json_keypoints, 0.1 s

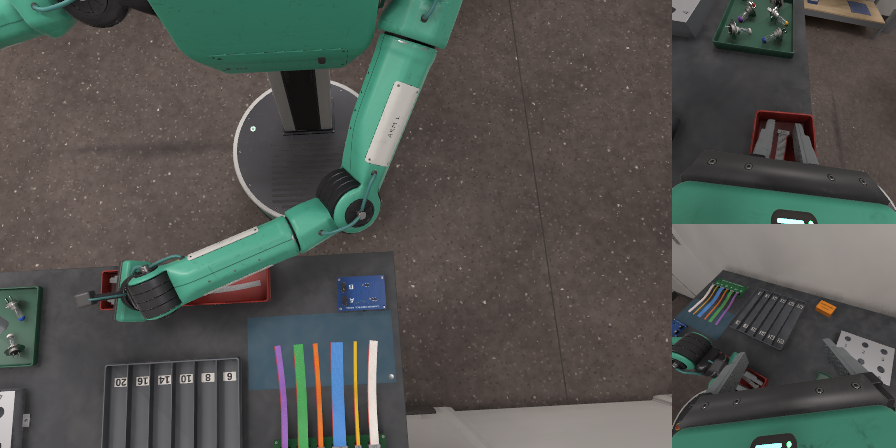R 603 -472 1116, 62 41 -67, 57 -82 2, 110. L 517 -380 875, -7 -71 -70, -100 9 1, 27. Camera 559 76 1729, -18 0 -98, 5 100 0
{"right": {"points": [529.2, -520.3, 1196.6, 566.5, -418.0, 1114.4, 639.9, -525.2, 1116.9]}, "left": {"points": [525.7, -294.3, 959.1, 493.7, -377.4, 875.2, 540.6, -381.7, 874.8]}}

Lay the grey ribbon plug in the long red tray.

{"right": {"points": [529.3, -520.2, 1196.6, 566.6, -418.0, 1114.3, 640.1, -525.2, 1117.1]}, "left": {"points": [525.9, -293.9, 986.9, 494.0, -377.0, 903.0, 540.9, -381.2, 902.6]}}
